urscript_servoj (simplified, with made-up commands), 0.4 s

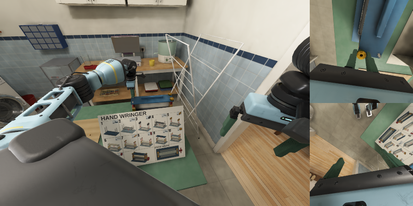R joints 102 29 -62 116 -76 115 -90, 346 -116 1193, 0 0 -100, 0 100 0, 110. L joints 95 44 -83 52 -96 90 -49, 580 457 1008, -1 2 -100, -84 -55 0, 26. Torso joints 504. Base. Head 27 40. Camera 107 39 1439, 68 35 -64, 45 -89 0
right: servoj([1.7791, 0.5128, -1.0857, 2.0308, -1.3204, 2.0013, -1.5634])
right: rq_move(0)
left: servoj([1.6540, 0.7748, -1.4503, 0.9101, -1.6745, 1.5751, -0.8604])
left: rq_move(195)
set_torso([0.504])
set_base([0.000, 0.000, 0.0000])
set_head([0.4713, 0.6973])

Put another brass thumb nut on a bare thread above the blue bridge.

right: servoj([1.7789, 0.5123, -1.0862, 2.0290, -1.3213, 2.0014, -1.5648])
left: servoj([1.6421, 0.7677, -1.4515, 0.8945, -1.6757, 1.5606, -0.8686])
left: rq_move(217)
set_base([0.000, 0.000, -0.0003])
